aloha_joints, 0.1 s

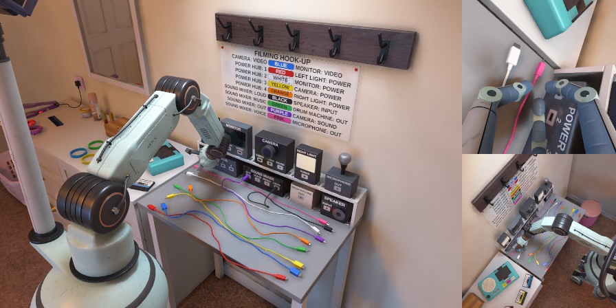R joints -11 59 85 -96 -36 108, 613 278 52, 26 66 -71, 93 2 36, 21, tips 0 -19 147, 16 9 146, -16 9 146. Torso joints 318. Base. Camera -289 -666 863, 65 56 -51, 64 -77 -4
[-0.199, 1.028, 1.478, -1.678, -0.624, 1.893, 0.15, 0.000, -0.019, 0.147, 0.016, 0.009, 0.146, -0.016, 0.009, 0.146, 0.318, 0.000, 0.000, 0.000]

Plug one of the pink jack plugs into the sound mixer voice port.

[-0.201, 1.041, 1.450, -1.718, -0.644, 1.912, 0.15, 0.000, -0.019, 0.147, 0.016, 0.009, 0.146, -0.016, 0.009, 0.146, 0.318, 0.000, 0.000, 0.000]
